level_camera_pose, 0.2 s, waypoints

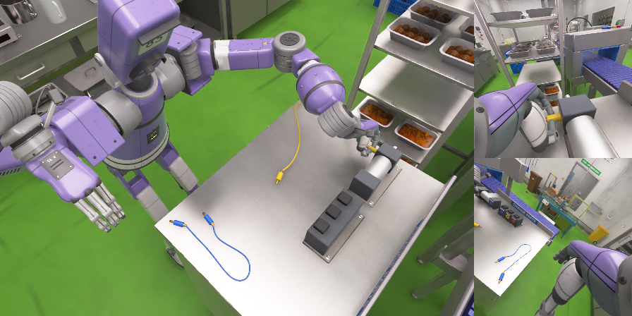R -284 534 294, 0 100 0, 79 0 -62, 96, tips 15 -12 123, 21 106 124, 4 106 125, -13 107 122. L 369 767 567, 36 89 -27, -60 0 -80, 1, tips 16 -35 106, 19 -57 108, 6 -45 62, -10 -43 56. Base. Camera 1847, -3 81 58, 100 3 0
R429634323500600500579500438096t500500500i500500500m500500500r500500500 L592692392536589473440500420001t500500500i500500500m500500500r500500500 B500500500

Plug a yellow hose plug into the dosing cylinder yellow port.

L593692390536589473439500420000t505483491i503518489m500500501r500501501
